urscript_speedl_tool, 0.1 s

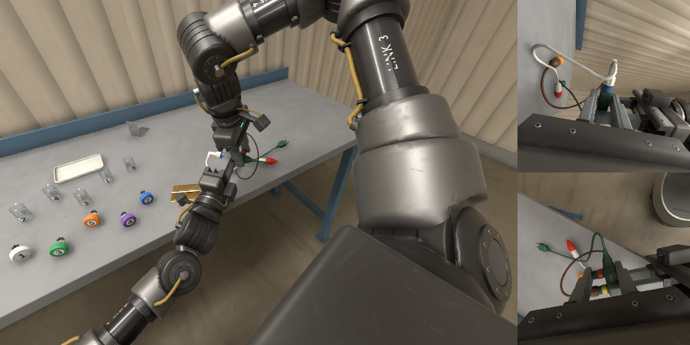R -41 373 483, 18 97 18, -27 23 -94, 39. L -73 379 476, 28 -22 93, -6 -97 -21, 24. Camera 486, 0 67 74, 100 0 0

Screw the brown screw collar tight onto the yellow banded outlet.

speedl(in_tool([0.000, 0.000, 0.000, 0.00, 0.00, 0.00]), a=5) # right
rq_move(187) # right
speedl(in_tool([0.000, 0.000, 0.000, 0.00, 0.00, 0.00]), a=5) # left
rq_move(255) # left
